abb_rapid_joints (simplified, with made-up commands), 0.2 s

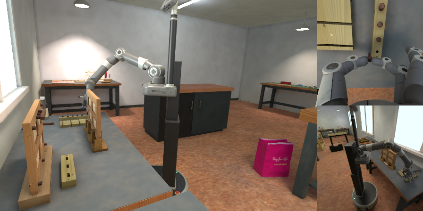R joints 22 65 24 81 -45 39 64, 724 -64 83, 14 2 -99, 52 -85 5, 7, tips 0 -17 158, 30 100 173, 0 13 160, -30 101 173. Torso joints 940. Base. Camera -64 1630 567, 6 -97 -22, -100 -7 5
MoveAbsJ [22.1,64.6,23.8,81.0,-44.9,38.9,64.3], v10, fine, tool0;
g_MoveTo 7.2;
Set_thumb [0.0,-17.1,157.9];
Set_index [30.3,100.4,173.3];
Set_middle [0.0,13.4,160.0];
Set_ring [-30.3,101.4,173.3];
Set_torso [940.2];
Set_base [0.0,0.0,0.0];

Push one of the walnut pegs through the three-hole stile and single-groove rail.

MoveAbsJ [24.7,59.8,23.6,94.4,-43.0,20.0,74.0], v300, fine, tool0;
g_MoveTo 0.0;
Set_thumb [0.0,-11.1,154.9];
Set_index [30.3,95.4,176.3];
Set_middle [0.0,3.4,155.0];
Set_ring [-30.3,96.4,175.3];
Set_base [0.1,0.0,0.0];
